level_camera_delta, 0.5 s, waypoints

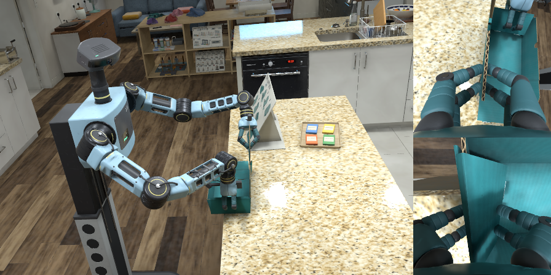R -6 1025 1339, 1 100 8, 7 -9 99, 39, tips 19 -28 114, 19 27 113, -19 26 112, -19 -27 114. L 100 898 1586, -2 77 -64, -100 -7 -5, 0, tips 19 9 127, 19 -4 125, -19 -6 126, -19 6 126. Base. Camera 1969, -5 46 88, 99 10 0

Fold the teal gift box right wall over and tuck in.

R502502499501500500499t500500500i500499502m500499501r500501500 L502501499500500500500t499486493i501522484m501526481r501474481 B500500500
